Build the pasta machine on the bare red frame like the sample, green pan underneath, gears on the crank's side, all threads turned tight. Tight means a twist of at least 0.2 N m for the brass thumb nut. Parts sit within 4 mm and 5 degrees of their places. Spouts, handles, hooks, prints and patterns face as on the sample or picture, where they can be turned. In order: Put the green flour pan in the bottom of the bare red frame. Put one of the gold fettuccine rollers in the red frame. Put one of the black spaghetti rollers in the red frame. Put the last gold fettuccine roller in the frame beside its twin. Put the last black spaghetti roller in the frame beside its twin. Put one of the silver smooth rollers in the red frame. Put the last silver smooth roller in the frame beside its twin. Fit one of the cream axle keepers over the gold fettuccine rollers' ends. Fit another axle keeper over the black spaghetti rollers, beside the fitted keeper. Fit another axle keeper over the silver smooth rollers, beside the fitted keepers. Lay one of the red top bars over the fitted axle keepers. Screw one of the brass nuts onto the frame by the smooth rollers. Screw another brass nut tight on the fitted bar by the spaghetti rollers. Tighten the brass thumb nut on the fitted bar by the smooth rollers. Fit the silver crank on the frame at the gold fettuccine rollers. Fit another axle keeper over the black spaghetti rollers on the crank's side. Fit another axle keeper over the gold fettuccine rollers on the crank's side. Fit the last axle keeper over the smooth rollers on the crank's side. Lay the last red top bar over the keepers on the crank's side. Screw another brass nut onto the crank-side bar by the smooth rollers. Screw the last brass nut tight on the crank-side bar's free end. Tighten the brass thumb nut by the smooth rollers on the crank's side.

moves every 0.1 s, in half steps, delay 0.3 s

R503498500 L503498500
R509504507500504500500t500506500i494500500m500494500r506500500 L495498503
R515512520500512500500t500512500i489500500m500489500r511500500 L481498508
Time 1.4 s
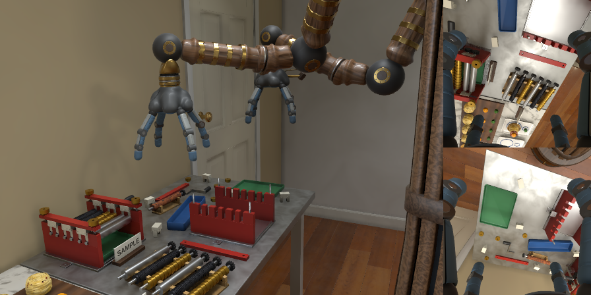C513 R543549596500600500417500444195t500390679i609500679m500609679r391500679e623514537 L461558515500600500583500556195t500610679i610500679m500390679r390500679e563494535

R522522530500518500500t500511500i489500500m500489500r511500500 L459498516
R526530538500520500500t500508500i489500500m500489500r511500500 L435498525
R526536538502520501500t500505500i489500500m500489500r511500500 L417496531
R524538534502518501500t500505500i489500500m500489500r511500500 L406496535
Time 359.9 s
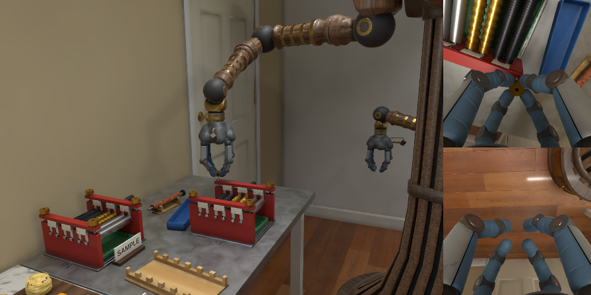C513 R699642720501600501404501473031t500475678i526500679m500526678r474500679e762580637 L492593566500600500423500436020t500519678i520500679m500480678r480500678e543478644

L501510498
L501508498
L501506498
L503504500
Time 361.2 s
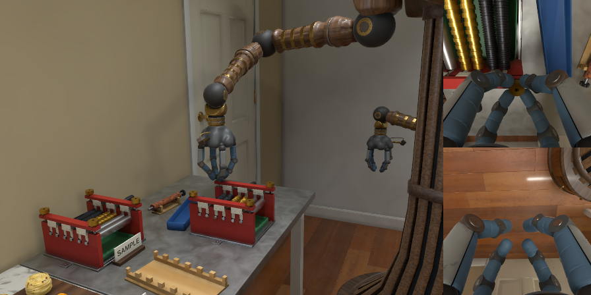C513 R698642720501600501404501473031t500475678i526500679m500526678r474500679e762580637 L492596566500600500401500488020t500519678i520499678m500480678r480501678e544484645

L501498498502594501500
L503498500502594501500e509522505
L503498500500594500500
L501498498500592500500
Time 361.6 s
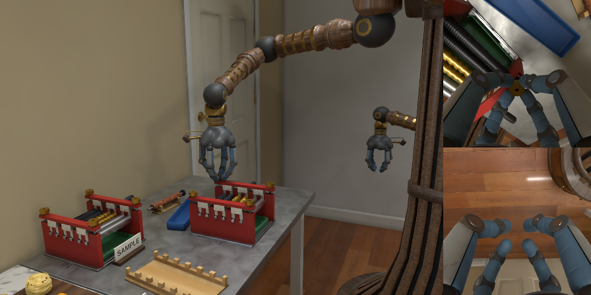C513 R698642720501600501404501473031t500475678i526500679m500526678r474500679e762580637 L492596566500600500418500557020t500519678i519499678m499480678r480501678e546490646

L501498498500592500500e510528503
L501498498502594501500i484501491m501517491r517500491
L501498498502596501500
L501498498500596500500e514536501
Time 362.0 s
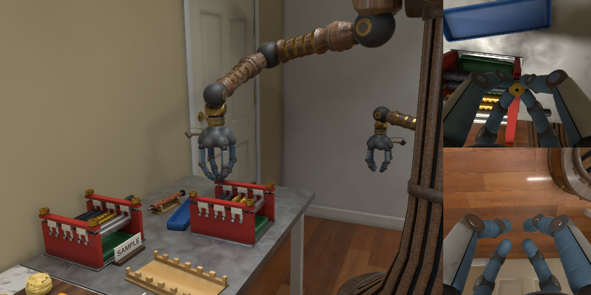C513 R699642720501600501404501473031t500475678i526500679m500526678r474500679e762581637 L492596566500600500476500597020t500519678i519499678m499480678r480501678e549496647

L501498498500598500500e514534501
L501498498502598501500e514534501
L501498498502598501500
L501498498500598500500e515540497
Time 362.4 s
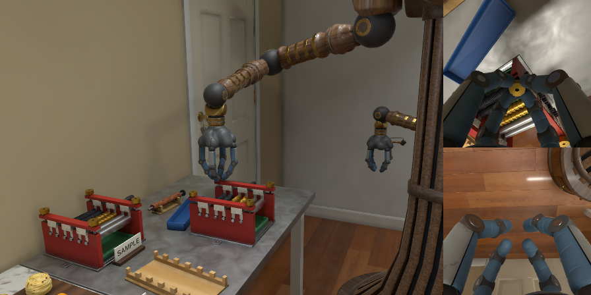C513 R699642720501600501404501473031t500475678i526500679m500526678r474500679e762580637 L492596566500600500547500588020t500519678i519500678m499480678r480501678e552504647

L501498498499598502500
L501498498500598503500e518540496
L501498498502598501500
L501498498500598500500e516542490
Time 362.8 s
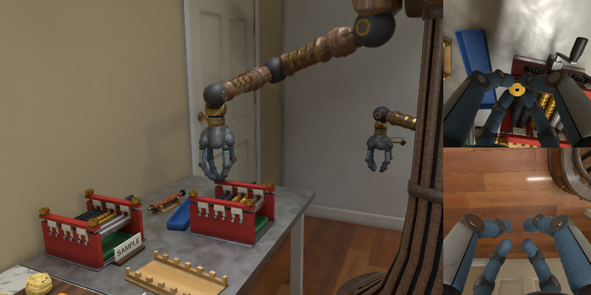C513 R699642720501600501404501473031t500475678i526500679m500526678r474500679e762580637 L492596566500600500595500532020t500519678i519500678m500480678r480501678e555513647

L500498500500600500500
L500498500500600500500e517544488
L501498498502598501500
L501498498502600501500e519550482
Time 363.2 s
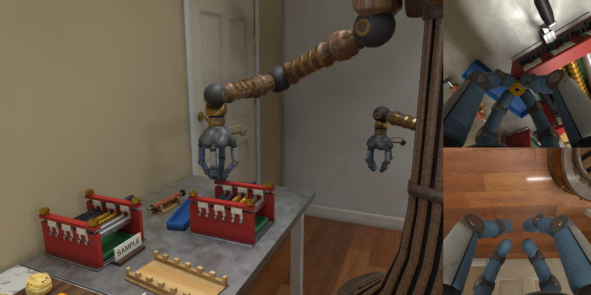C513 R698642720501600501404501473031t500475678i526500679m500526678r474500679e762580637 L492596566500600500586500449020t500520678i519500678m500480678r480501678e559523644

L500498500500602500500
L500498500500602500500e521552476
L501498498502590501500
L501498498502552501500
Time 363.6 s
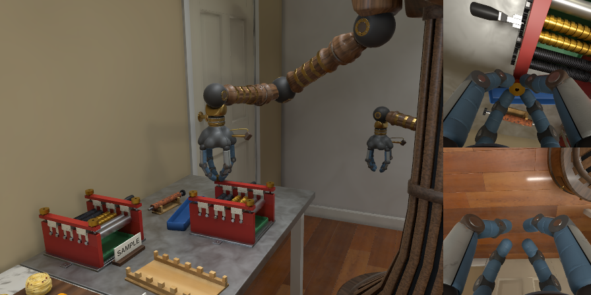C513 R699642720501600501404501473031t500475678i526500679m500526678r474500679e762580637 L492596566500600500536500407020t500520678i520500678m500480678r480501678e563534640

hold
hold
Lt500490495i485500492m500514492r514499492e498492506
L500496500500494500500t500495498i493500497m500506497r507500497
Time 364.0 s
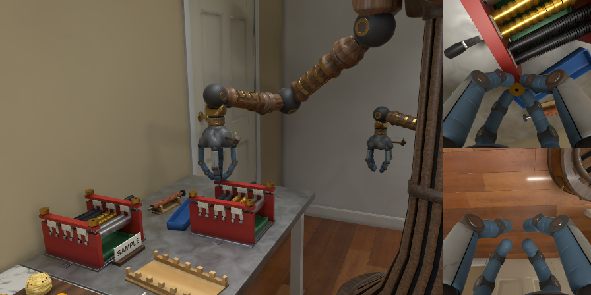C513 R699642720501600501404501473031t500475678i526500679m500526678r474500679e762580637 L492596566500600500484500401020t500520678i520500678m500480678r481501678e566541637

L500496500500458500500t500501500i501500500m500499500r500501500
L501498498500418500500r499500500e485456526
L503498500500400500500t500501500i501499500m499498500r498500500
L503498500500398500500t500502499i501499499r498500499e482444526
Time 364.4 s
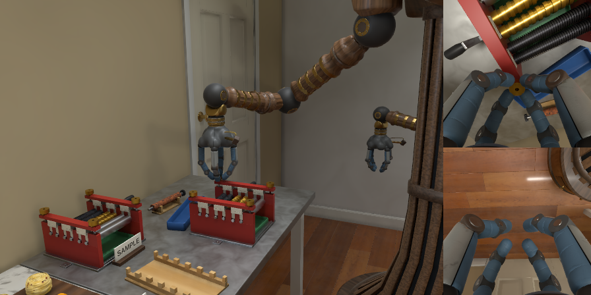C513 R699642720501600501404501473031t500475678i526500679m500526678r474500679e762580637 L492596566500600500489500401021t500520679i521501679m501480678r480500679e565539638

L501498498500398500500t500503499i503499499m500496499r496501499
L501498498500396500500t500506499i506499499m500494500r493500500e481446521
L503498500500398500500t500506500i506499500
L503498500500400500500t500503501i504500501r496499501e483450515
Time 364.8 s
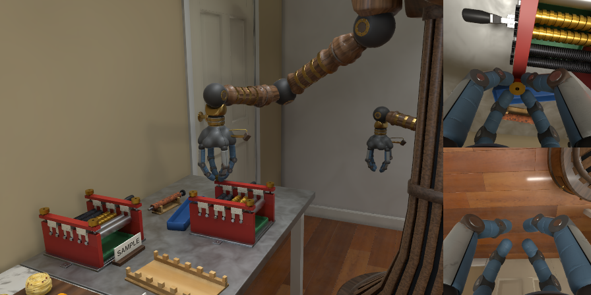C513 R698642720501600501404501473031t500475678i526500679m500526678r474500679e762580637 L492596566500600501559501419026t500523679i523501679m500478678r478500678e561527643

L501498498498400499500
L501498498501402498500e483454509
L501498498500404500500
L502498497500404500500e485456506
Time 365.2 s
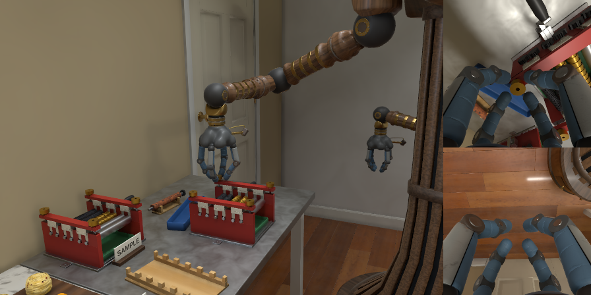C513 R699642720501600501404501473031t500475678i526500679m500526678r474500679e762580637 L492596566500600501599501484037t500529679i529500679m500472678r472500679e557516646

L503498500500404500500
L503498500500404500500
L502498501500406500500e486462502
L501498498500406500500
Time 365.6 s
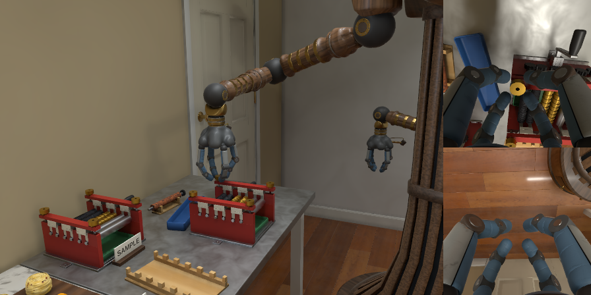C513 R699642720501600501404501473031t500475678i526500679m500526678r474500679e762580637 L492596566500600501583500556037t500528679i529500679m500472678r471500679e553506647

L501498498500404500500
L501498498500404500500e487464497
L501498498501404498500
L500496500500404500500
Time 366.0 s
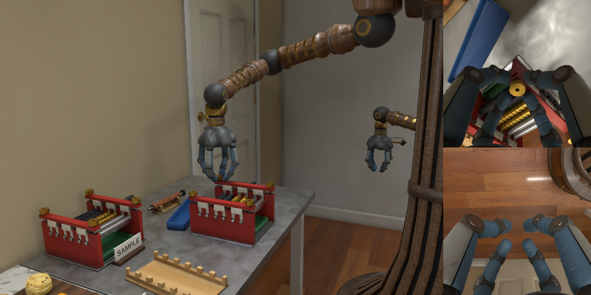C513 R699642720501600501404501473031t500475678i526500679m500526678r474500679e762581637 L492596566500600500515500599037t500528679i529500679m500472678r471500679e550499648

L503498500500404500500e491470498
L503498500500404500500
L501498498500404500500e489474494
L501498498500404500500
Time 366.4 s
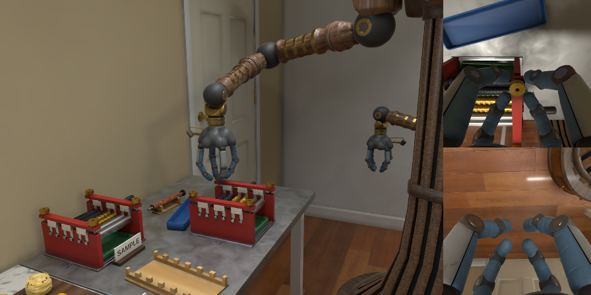C513 R698642720501600501404501473031t500475678i526500679m500526678r474500679e762580637 L492596566500600500452500588037t500528679i529500679m500472678r471500679e547491647

L501498498500404500500e491472495
L503498500500404500500
L503498500500404500500
L501498498500404500500e492478494
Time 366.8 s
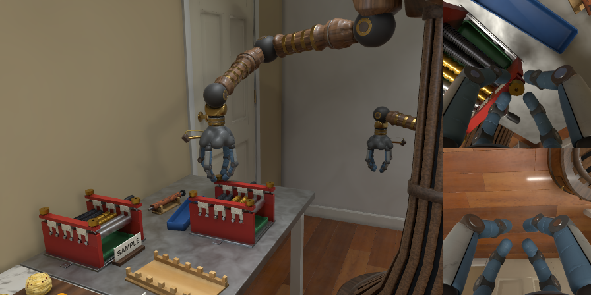C513 R699642720501600501404501473031t500475678i526500679m500526678r474500679e762580637 L492596566500600500405500532037t500528679i529500679m500472678r471500679e545485645

L501498498501406498500
L503498500501406498500e492478494
L503498500500430500500
L501498498498468499500
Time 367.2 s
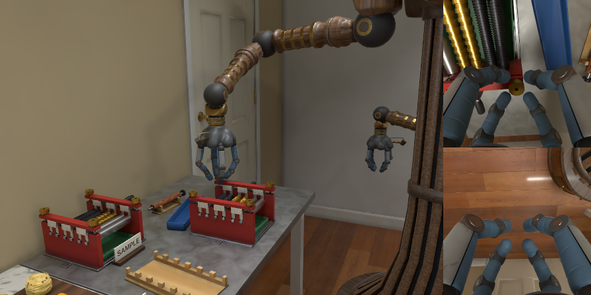C513 R699642720501600501404501473031t500475678i526500679m500526678r474500679e762580637 L492596566500600500408500460037t500528679i529500679m500472678r471500679e542480644

hold
hold
Lt500499500i499500500
L503496500t500493500i493500500m500505501r506500500
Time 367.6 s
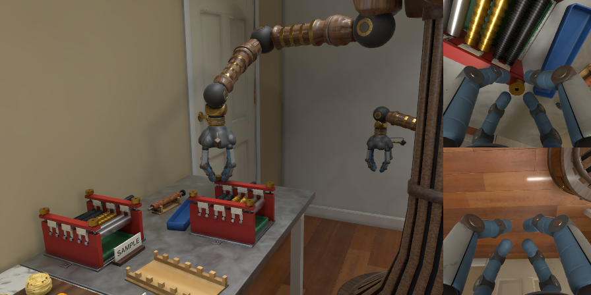C513 R699642720501600501404501473031t500475678i526500679m500526678r474500679e762581637 L492596566500600500432500426037t500528679i529500679m500472678r471500679e542478643

Lt500488500i488500500m500511501r512500500
L503498500500500503500t500488500i487500500m500512500r512500500
L501498498500508503500t500498499i496500498m500503498r503500498
L503500500500540500500t500495495i492500494m500507494r506500495e503510502
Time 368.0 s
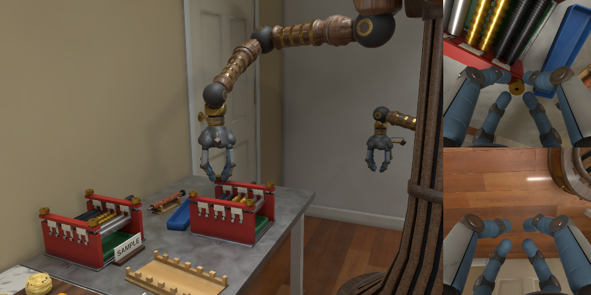C513 R698642720501600501404501473031t500475678i526500679m500526678r474500679e762581637 L492596566500600500432500427027t500522679i523500680m500476680r476500679e542478643

L503500500500576500500t500492493i487500491m500512491r511500492
L501498498500592500500e508520506
L501496498500594500500t500491495i486501492m500512493r512500493
L503496500500594500500t500490494i485501491m501514492r514500492e509520507
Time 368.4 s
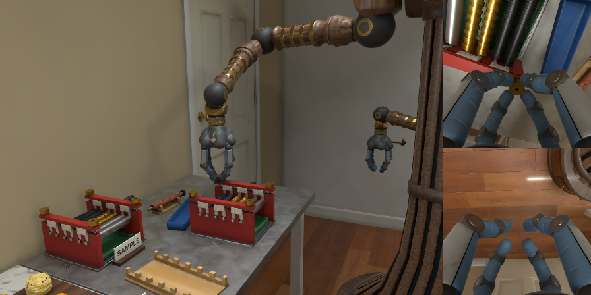C513 R698642720501600501404501473031t500475678i526500679m500526678r474500679e762581637 L492596566500600500413500450021t500520678i520500679m500479678r480500678e543480644

L503494500499594502500
L503494500499594502500t500490495r513500493e513520510
L501494498500594500500
L501494498500594500500
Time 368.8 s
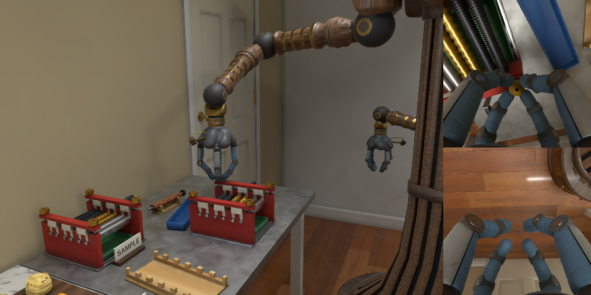C513 R698642720501600501404501473031t500475678i526500679m500526678r474500679e762580637 L492596566500600500402500520020t500520678i520500678m500480678r480500677e545486646

L501494498502594501500e511524506
L501494498502592501500
L501494498500592500500e510526503
L501494498500594500500
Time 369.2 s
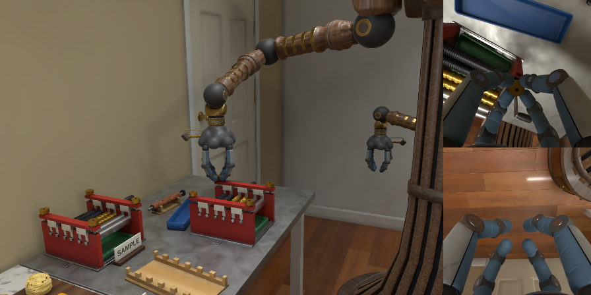C513 R698642720501600501404501473031t500475678i526500679m500526678r474500679e762581637 L492596566500600500440500580020t500519678i520500678m500479678r480500677e547491647

L501494498500594500500e512528504
L501494498499596502500
L501494498499598502500e515530504
L501494498500598500500
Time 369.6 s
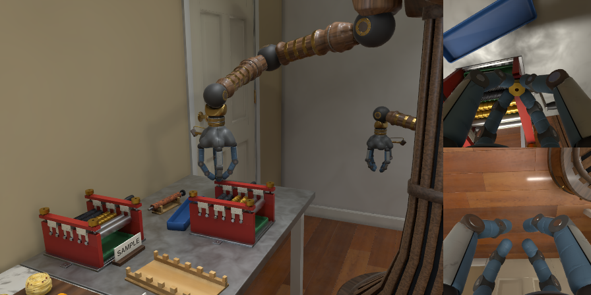C513 R698642720501600501404501473031t500475678i526500679m500526678r474500679e762580637 L492596566500600500508500600020t500520678i520500678m500480677r480500677e550498647

L501494498500598500500
L501494498502598501500e516538500
L501494498502598501500
L501494498500598500500e515538497
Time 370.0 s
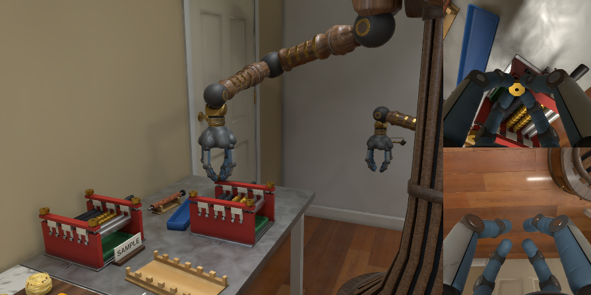C513 R698642720501600501404501473031t500475678i526500679m500526678r474500679e762581637 L492596566500600500574500568020t500520678i520500678m500480677r480500677e553506648

L500494500499598502500
L501494498500598500500e518540494
L501494498500598500500t500489494m500513494
L501494498502598501500e517544491
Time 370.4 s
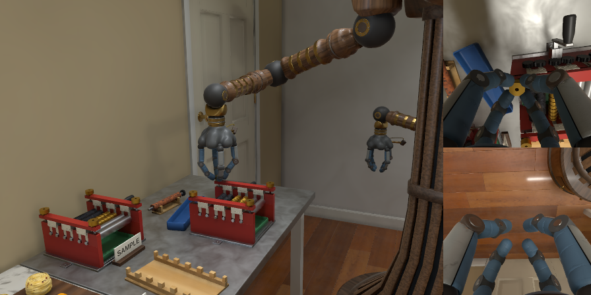C513 R698642720501600501404501473031t500475678i526500679m500526678r474500679e762581637 L492596566500600500600500499020t500520678i520501678m500480677r480500677e556516647

L503494500502598501500
L502494501500598500500e518544486
L500494500500600500500
L503494500502602501500e519548479
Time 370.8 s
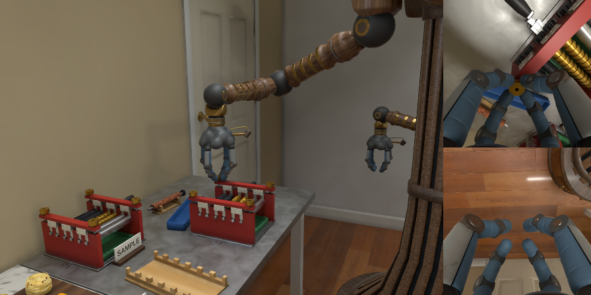C513 R698642720501600501404501473031t500475678i526500679m500526678r474500679e762581637 L492596566500600500572500430020t500520678i520500678m500480678r480500677e560526644

L503494500502602501500
L501494498500598500500e521550473
L503494500500566500500
L503494500502526501500
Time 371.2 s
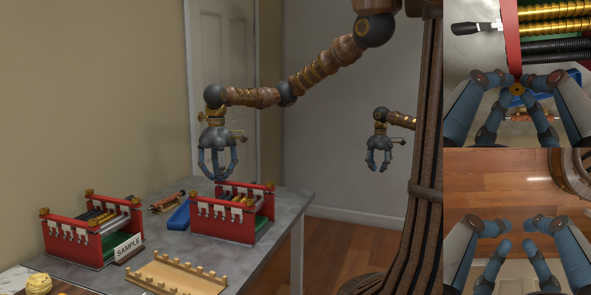C513 R698642720501600501404501473031t500475678i526500679m500526678r474500679e762580637 L492596566500600500502500400020t500520678i520501678m501480678r480500677e565537639

Lt500490494i486501492m500511494r511501494
Li485501492m500512493
Lt500493496i489501495m500508496r508501496
Lt500497499i496500498m500503499r503500499
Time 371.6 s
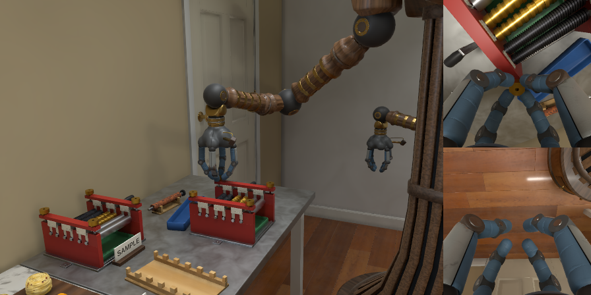C513 R698642720501600501404501473031t500475678i526500679m500526678r474500679e762580637 L492596566500600500472500404020t500520678i520501678m501480678r480500677e566542636

Lt500499500i500499500m500499500r500499500
L503494500500468500500t500501500i501500500m500499500r499500500e493480515
L503496500500424500500t500501499i501500499m500498499r498500499
L503498500500402500500t500502499i502500499m500498499r498500499e481446531
L501498498500398500500t500504500i505500500m500495500r495500500
